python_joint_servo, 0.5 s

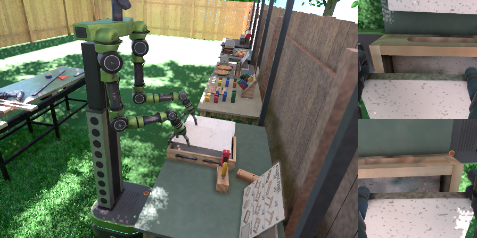R joints -36 -2 97 -20 -60 -141, 444 14 929, -2 7 -100, -100 -6 2, 126, tips 0 -75 146, 12 73 146, -12 73 146. L joints 24 -8 103 23 -63 148, 450 337 931, -2 -7 -100, 100 -9 -2, 126, tips 0 74 146, 12 -74 146, -12 -73 147. Torso joints 797. Base. Camera 703 -1393 1867, -17 87 -46, 97 22 6
right.servo_j([-0.630, -0.040, 1.694, -0.351, -1.054, -2.466])
right.gripper.move(0.126)
right.move_thumb(0.000, -0.075, 0.146)
right.move_index(0.012, 0.073, 0.146)
right.move_middle(-0.012, 0.073, 0.146)
left.servo_j([0.423, -0.134, 1.796, 0.407, -1.099, 2.575])
left.gripper.move(0.126)
left.move_thumb(0.000, 0.074, 0.146)
left.move_index(0.012, -0.074, 0.146)
left.move_middle(-0.012, -0.073, 0.147)
torso.move(0.797)
base.move(0.000, 0.000, 0.000)

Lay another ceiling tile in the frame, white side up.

right.servo_j([-0.571, 0.072, 1.570, -0.187, -1.118, -2.597])
right.move_index(0.012, 0.073, 0.147)
right.move_middle(-0.012, 0.068, 0.149)
left.servo_j([0.373, -0.034, 1.680, 0.341, -1.205, 2.655])
left.move_thumb(0.000, 0.081, 0.142)
left.move_index(0.012, -0.073, 0.146)
left.move_middle(-0.012, -0.073, 0.146)
